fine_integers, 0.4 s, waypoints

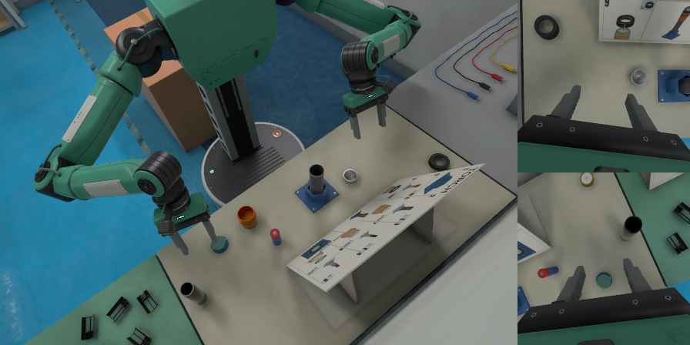R 592 -365 172, 39 -7 -92, -19 -98 -1, 62. L 543 198 121, 42 -5 -91, -11 -99 0, 73. Base. Camera 946 -290 868, -52 17 -84, 51 85 -15
59239,-36507,17211,30348,-2957,6275,6181,54257,19768,12059,30396,-1647,6696,7295,0,0,0

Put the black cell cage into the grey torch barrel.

59592,-42671,15492,29856,-4903,6010,6481,54257,19754,12066,30401,-1643,6697,7295,-1,4,1
